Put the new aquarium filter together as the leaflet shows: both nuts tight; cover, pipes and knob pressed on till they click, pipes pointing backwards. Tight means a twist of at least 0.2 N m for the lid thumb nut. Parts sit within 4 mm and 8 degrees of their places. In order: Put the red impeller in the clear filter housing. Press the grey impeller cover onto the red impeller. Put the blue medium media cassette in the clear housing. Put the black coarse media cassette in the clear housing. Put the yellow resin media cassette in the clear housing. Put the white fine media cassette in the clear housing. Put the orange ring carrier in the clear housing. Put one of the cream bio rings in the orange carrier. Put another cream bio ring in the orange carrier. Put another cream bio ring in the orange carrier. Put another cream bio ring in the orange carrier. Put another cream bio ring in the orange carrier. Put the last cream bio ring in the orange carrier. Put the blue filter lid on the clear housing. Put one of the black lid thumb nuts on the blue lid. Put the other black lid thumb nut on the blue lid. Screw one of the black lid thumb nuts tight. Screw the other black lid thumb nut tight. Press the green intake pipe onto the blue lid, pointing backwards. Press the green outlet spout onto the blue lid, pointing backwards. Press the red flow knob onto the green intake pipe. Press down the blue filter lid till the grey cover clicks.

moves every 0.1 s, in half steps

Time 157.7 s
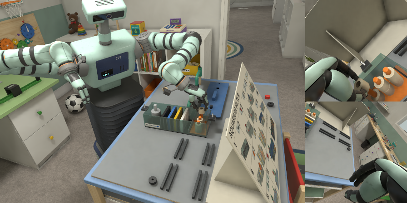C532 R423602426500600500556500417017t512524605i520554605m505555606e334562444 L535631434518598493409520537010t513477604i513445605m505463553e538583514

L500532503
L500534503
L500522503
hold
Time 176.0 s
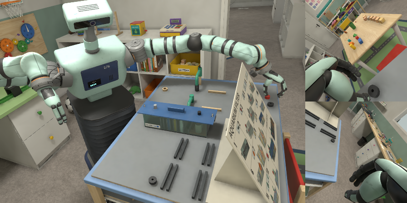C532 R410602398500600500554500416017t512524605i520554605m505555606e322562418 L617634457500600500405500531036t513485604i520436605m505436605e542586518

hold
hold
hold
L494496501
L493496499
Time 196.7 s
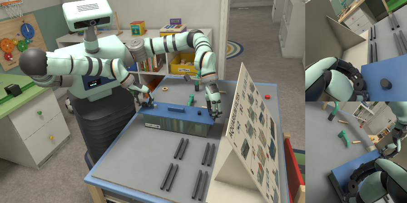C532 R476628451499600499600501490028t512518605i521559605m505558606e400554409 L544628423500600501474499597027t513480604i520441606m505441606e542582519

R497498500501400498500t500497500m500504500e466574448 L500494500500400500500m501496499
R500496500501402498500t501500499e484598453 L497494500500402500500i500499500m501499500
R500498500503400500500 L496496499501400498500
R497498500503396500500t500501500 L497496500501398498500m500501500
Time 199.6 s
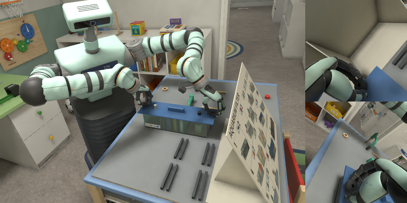C532 R476628450499600499580501560018t512523604i521555605m506553605e397574400 L544628422500600501416500554019t512477604i521445606m505446605e538576507

R496496502500600497500 L497496503499600502500i498511497
R496496502500598497500 L497498503499600502500
R496496502500600500500 L497496503499602502500
R496496502500602500500 L499496502499602502500
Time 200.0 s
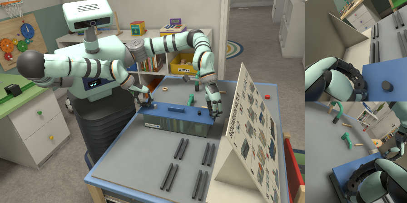C532 R476628450499600500599501488018t512523604i521554605m506553605e399555408 L544628423500600501478499598019t512476604i521445606m506445605e542581519

R497496503498602499500 L499496502499602502500
R499496502497586497500 L497496503497586500500
R497496500497548497500 L496496502496548502500
L497496500
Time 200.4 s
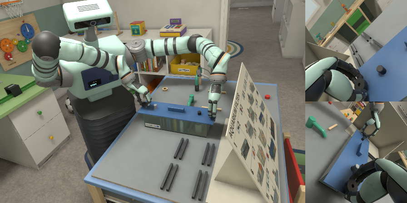C532 R476628450501600500582500442018t511523604i520554605m506553605e408545421 L544628423500600499528501596019t512477604i521445606m506446605e542587517

R497496500499502502500
hold
Rt504517495 Lt503485496
Rt502510497i499496499m500496498 Lt502491498i499507498m500504499
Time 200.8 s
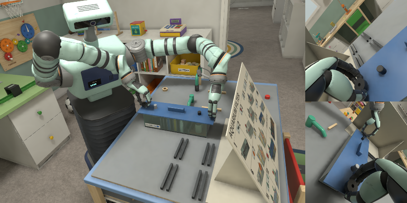C532 R476628450500600500581500442018t512523604i520554605m506553605e409545421 L544628422500600499527501596019t513477604i521446606m506446605e542587517

R499496502500498500500t500502500i500499500m500499500 L496496502501498498500t500498500i500501500m500501500
Rt500499500i500501500m500501500 L496496502501496498500t500501500i500499500m500499500
R499496502500496500500t500499500i500502500m500502500 Lt500501500i500498500m500498500
R499496502500482500500t500499500i500502500m500502500 L497496503500482500500t500502500i500498500m500498500e500490500
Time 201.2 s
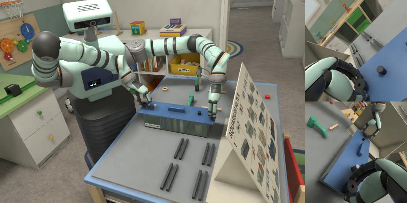C532 R476628451499600500584500445023t512520605i521556605m506555605e408545421 L544628423500600500524500597023t512479604i521444606m506444605e542587517

R496498502500446500500t500498500i500503500m500503500 L499498502500444500500t500502500i500497500m500497500
R494498501500414500500t500496500i500505500m500506500 L497498500501414498500t500505500i499492500m500494500
R496498499500400500500t501496500m500507500e446560431 L494496501500402500500t500504500i499494499m500495500
R498498499501400498500 L494494501500400500500t501503500i499497499
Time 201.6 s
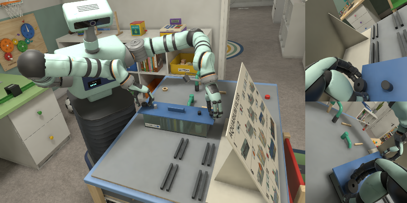C532 R475628450499600499600501506032t512517605i521561605m506562605e399555408 L544628423500600501460499592033t512483604i520437606m506438605e542580519

R500496503501400498500t501499500i500502500m500502500e473578451 L496494502500400497500
R500498500501400498500 L499496502500400497500
R498498499503400500500 L498498499501398498500
R497498500502398501500 L498496499501398498500
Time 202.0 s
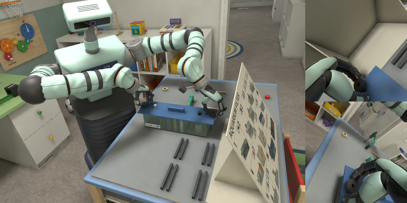C532 R476628450500600498568502573034t512516605i521562605m506563605e397572400 L544628422499600500407499538033t513484604i520438605m506438605e538575508

R497498503502396501500 L496494502501398498500
R498496506503408500500 L496494505503410497500
R498496506503448500500 L496494502503448497500
hold
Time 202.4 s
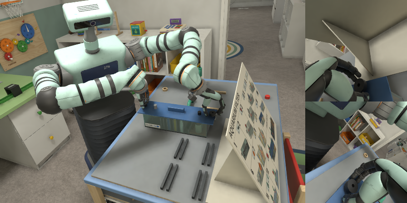C532 R476628451500600500522500598034t512516605i521562605m506563605e405584402 L544628422500600500401500487033t513484604i520438605m506438605e531571494

hold
L497496503
hold
hold
R498498499 L497498500
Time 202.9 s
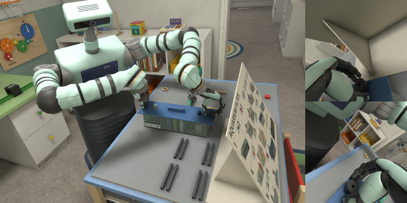C532 R476628451500600500522500598034t512516605i521562605m506563605e406584402 L544628423500600501401500487033t513484604i520438605m506438605e530571493

hold
R497498500 L497498503
hold
hold
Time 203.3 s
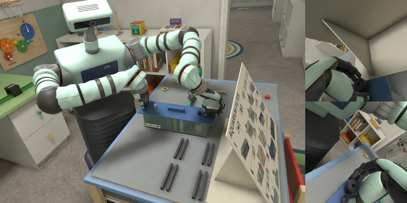C532 R476628450500600500522500598034t512516605i521562605m506563605e406584402 L544628423500600501401500487033t513484604i520438605m506438605e531571493

Rt500502500m500499500 Lt500498500i500501500m500502500
Rt500506500i499496500m500495500 L497496500t500494500i500505500m500505500
Lm500505500
Rt500505500i500496500m500495500 Lt500495500i500505500m500505500
Rt500505500i500496500m500495500 Lt500496500i500505500m500506500
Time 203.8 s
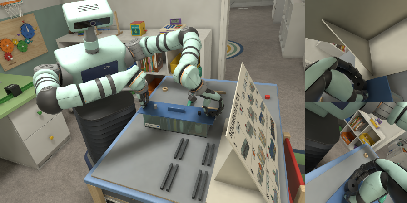C532 R476628450500600500522500598024t513522605i520558605m506558605e406584402 L544628423500600501401500487023t513479605i520443605m506443605e530571493

Rt500504500i500496500m500495500 Lt500501500i500505500m500505500
Rt500501499i500501500m500499499 Li500503500m500501500
Rt501507498i500498499m500497498 Lt500494498m499503498
Rt501513496i499495499m499494498 Lt501486497i499503499m499505498
Rt501516495i499493498m499492497 Lt501481495i499506498m499508497
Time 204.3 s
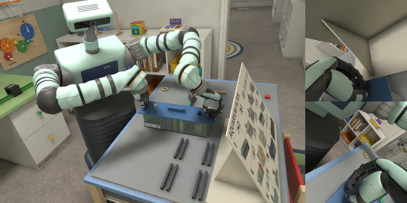C532 R476628450500600500522500598020t513524604i520557605m505556605e406584402 L544628423500600501401500487020t513477604i520445606m505445605e530571493

Lt501483495
R496498502500530500500i499492498m500492497 L499496502500530500500i499508497m500509496
R496498502499574502500t501515496 L499496502500574500500e533518554
R496496502499596502500m500493498 L499496504499596502500i499507498
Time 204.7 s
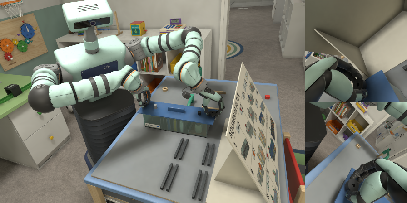C532 R476628450499600499547501588019t511525604i520557605m505555605e401581400 L544628422500600501401500514019t513477604i520446605m505445605e534573499

R497496500500602497500t503515496 L500496503499602502500m500509497
R497496500500602497500 L499496502497602500500
R496496502501598498500 L499496502497600500500
R497498503501598498500 L499496502499600502500
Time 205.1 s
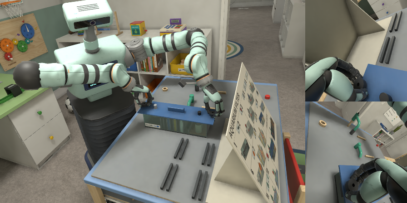C532 R476628450499600500598501522018t511525604i520556605m505555605e396562403 L544628423500600501446499584019t514476604i520445605m505445605e541579515

R497498503500602500500 L500496500499602502500
R497496503498604499500 L500496500499602502500
R497496503498602499500t505515495 L500496500499602502500
R497496503497576497500 L500496500497576500500t499484495
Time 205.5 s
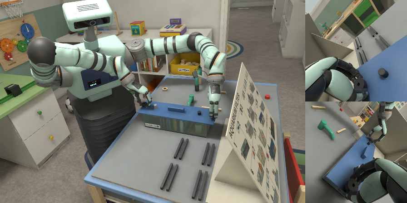C532 R475628451499600501586501449018t511525604i520556605m505555605e406548416 L544628423500600501518499598019t515477604i520445605m505446605e542585518

R499496502497534497500 L497496500496534502500
L497494500499508502500
hold
hold
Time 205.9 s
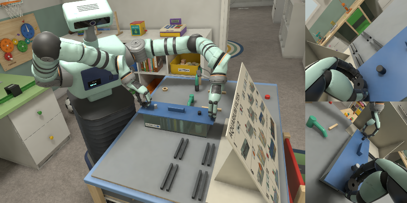C532 R475628451500600500582500443018t512525604i520556605m505554605e409546421 L544628423500600500526500597019t515477604i520445605m506446605e542587517

L497496500
Rt503511497i499495498m500496498 Lt498489497i499505499m500506498
Rt501503500i500498500m500499500 L497496500500498500500t499497499i500501499m500502499
R499496502500498500500t500499500i500501500m500501500 Lt500501500i500499500m500499500
Rt500499500i500501500m500501500 L497496500501498498500t500501500i500498500m500498500
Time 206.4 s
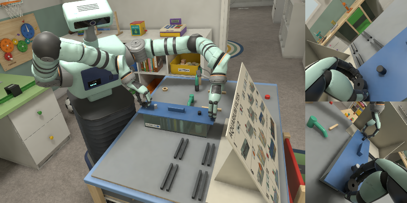C532 R476628451500600500582500443021t511523605i521558605m505555605e409546421 L544628422500600500525500597022t515479604i520444605m506445605e542587517

R499498502500488500500t500499500i500502500m500502500 L497496500501488498500t500501500i500498500m500498500
R499498502500452500500t500498500i500503500m500503500 L499496502500452500500t500502500i500497500m500497500e499476510
R496498502502420501500t501495500i500505500m500506500 L497496500500418500500t500505500i500495500m500494500
R496498499502404501500t501494500i500503500m500506500 L494494501498404499500t499504500i500495500
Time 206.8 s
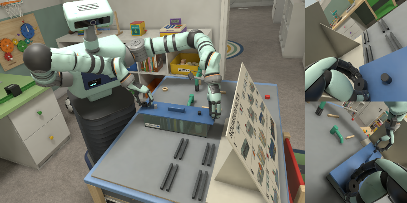C532 R476628451499600500599501483029t512519605i521561605m505560605e403552412 L545628422500600501481499598029t515482604i520440605m506440605e542582519

R497498497501400498500t501496500m500504500 L494494501498400499500
R500496500501400498500e466570451 L497496500500400500500t499501500
R502496501501402498500m501500500e486592457 L499496502501402498500t499500500
R502498501503400500500 L499496502501400498500t499500500
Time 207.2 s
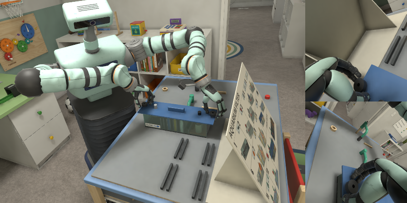C532 R476628451499600499583502555033t512517605i521562605m505563605e396567401 L544628422499600500419499558033t513483604i520438605m506438606e540576512

R499498502503398500500 L497494500501398498500
R497496503503396500500 L497494500503398497500
R497496503503404500500 L496494502503406497500
R499496504503440500500 L496494502501442498500
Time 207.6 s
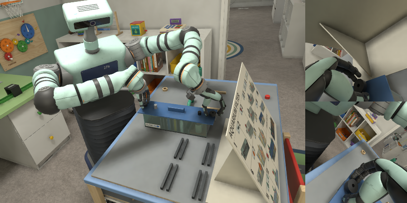C532 R476628451500600500526500597033t512516605i521562605m506563605e404584401 L544628422500600499400500491033t513483604i520438605m506438606e532572496

L496494502501480498500
hold
hold
L496498502
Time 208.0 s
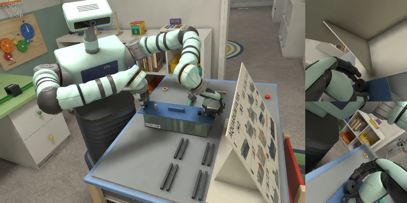C532 R476628451500600500522500597033t512516605i521562605m506563605e406585402 L544627422501600500401500487033t513483604i520438605m506438606e530571493

hold
Rt500505500i499496500m500495500 Lt500495500i500504500m500506500
hold
Rt500505500i500496500m500495500 Lt500495500i500504500m500506500
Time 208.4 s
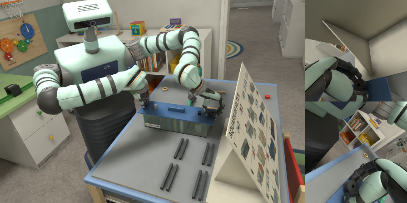C532 R476628451500600500522500597026t513520605i520559605m506558605e406585402 L544628422500600500401500487026t513480604i520441605m506442606e530571493

Rt500502500i500496500m500495500 Lt500496500i500504500m500506500
Rt500499500i500496500m500495500 Lt500496500i500504500m500501499
Rt500499500i500496500m500495500 Lt500501500i500504500
Ri500496500m500499500 Li500505500
Rt500504499i500499500m500498499 Lt500494499i499502500m500505499
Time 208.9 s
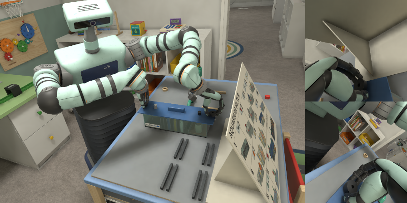C532 R476628451500600500522500597023t512519605i520555605m506554606e406585402 L544628422500600500401500487023t513479605i521444606m506443605e530571493

Rt501511498i499497499m499496498 Lt501488497i499504498m499508498
Rt501516496i499495498m499493497 Lt500491498i499502499m500506499
R497498500500522500500t501512497i499496499m499494498 L496498502500522500500t500491498i499504499
R497498500497566500500t501512497i499495499 L497498500500564500500t501490498i499505499m500506498e530518546
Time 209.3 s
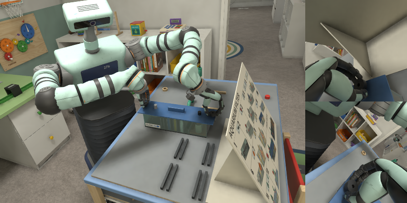C532 R476628451499600500536500593020t513522604i520554605m505554605e405584401 L544628422500600500400500501020t513477604i520444605m506444606e531571495

R497498500497594500500m500493497 L497498500500594500500t501489497i499506498m500508497
R498496499500602497500t501513497i499493498m500492497e457420498 L497498503499602502500t501487496i499506498
R498498499501602498500t501515496i499493498 L497498503499602502500t501486496i499507498m500509497
R497498500501598498500t501516496m500492497 L496496502500600500500t500485496
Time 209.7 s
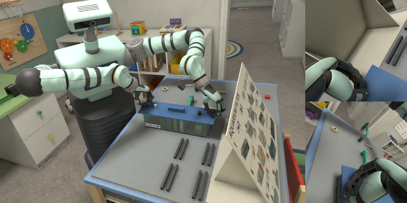C532 R476628451499600499591501541020t513522604i520554605m505553605e396567401 L544628422500600501428500570020t514476604i520444605m506444605e540577511

R497496500500598500500i499493498 L496496502500600500500i499508498m499510497
R497496500500602500500 L496498502499602502500m499510496
R497496500498604499500 L499496502499604502500
R497496500498604499500 L500496503499602502500
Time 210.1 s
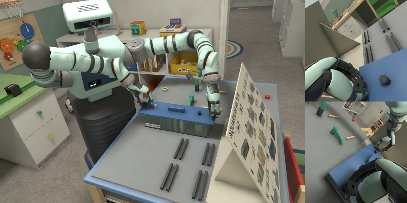C532 R476628451499600500594501466019t512522604i520554605m506554605e402551413 L544628423500600501498499600018t514476604i520446605m505444605e542582519

R497496500498584499500 L499496502499582502500e498526477
R497496500497542500500 L497496500497542500500
R497496500497512500500 L497496500497512500500
Rt501512497i499496499m499494498 L497496500500502500500t497488496i499504499m500508497
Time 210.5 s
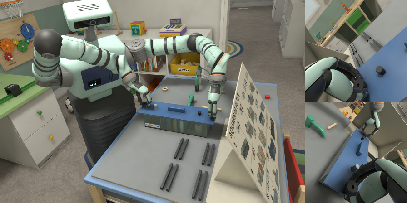C532 R476628451500600500581500441019t512522605i520553605m506554605e409544423 L544628423500600500526500596018t514476604i520446605m505445605e542586517

Lt497491497i500503499m501507497
hold
Rt501507499i500497499m500496499 Lt498495499i500502500m500504499
R497498500500498500500t500501500i500499500m501500500 L497496500500498500500t501499500i499500500m499501500
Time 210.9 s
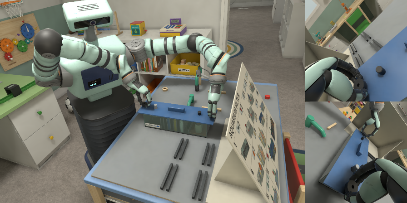C532 R476628451500600499581500441020t512521605i520554605m505554606e410544423 L544628423500600500526500597020t514477604i520446605m505444605e542586517

R497498500500496500500t500499500i500501500m500501500 L497496500500496500500t501500500i499499500m499499500
Rt500499500i500502500m500502500 Lt501501500i500498500m500499500
R497498500500478500500t500498500i500502500m500502500 L499496502500480500500t500501500i500498500m500498500
R497498500500440500500t500498500i500503500m500503500 L499496502501440498500t500502500i500497500m500497500
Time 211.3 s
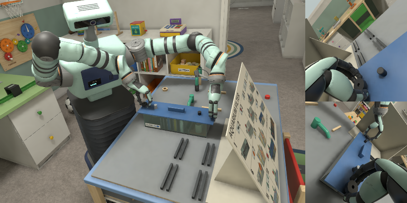C532 R476628451499600499589500454025t512519605i520556605m505556606e408545420 L544628423500600501512499599024t514479605i520443605m505442606e542585518

R497498500503412500500t500495500i500506500m500506500 L497498500501412498500t499505500i500494500m500495500
R494498501503400500500 L496496499500402500500i500494500
R496498499501398498500t501499500i500504500 L497496500500400500500i500497500
R500496500501402498500e470580449 L497496500498404499500m501499500
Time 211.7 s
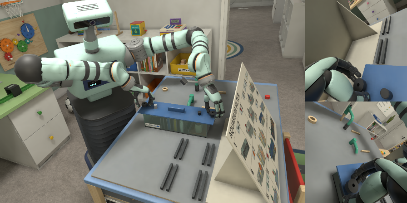C532 R476628450499600499597501526034t512515605i520561605m505561606e397557406 L544628422499600501442499581033t514483605i520437605m505438606e541578517

R502496501501404498500e487604453 L499496502500404497500t499501500
R499498502503402500500 L497496500501402498500
R497498500503398500500 L497496500501398498500
R497496503503394500500 L497494500501398498500e454472409
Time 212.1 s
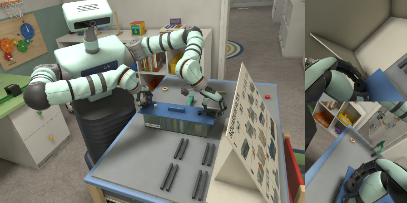C532 R476628450500600499552501585033t513516605i520562605m505562606e399578400 L544628422499600500402499519033t513484605i520438605m506437606e536574503

R498496506503408500500 L496494502501410498500
R498496506503448500500 L496494502503450497500
R497498503 L496496502
L496496502502498501500
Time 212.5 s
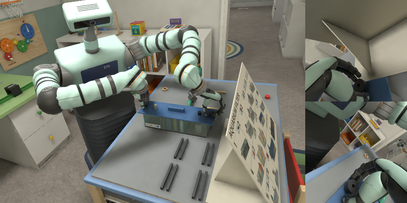C532 R476628451500600501521499598033t513516605i520562605m505562606e406585402 L544628422500600500401500487033t513484605i520438605m506437606e530570493

hold
hold
Rt500506500i500496500m500495500 Lt500496500i500503500m500505499
Rt500507500i500495500m500494500 Lt500495500i500505500m500506499
Rt500507500i500495500m500494500 Lt500495500m500506500
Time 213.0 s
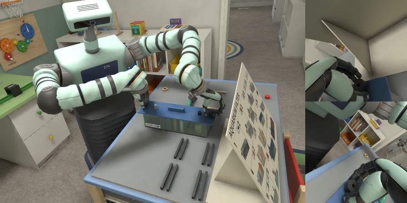C532 R476628451500600501522500598026t513520605i520559605m505558606e406585402 L544628422499600500401499487028t513481605i520440605m506441605e530570493

Rt500506500i500495500m500494500 Lt500495500i500505500m500505500
Rt500500499i500495500m500494500 Lt500495500i500505500m500505500
Rt500503499i500499500m500498499 Lt500501500m500500499
Rt501509498i499497499m500496498 Lt500498499i500501500m500502499
Rt501516496i499495498m500494497 Lt500491497i499502499m500504498
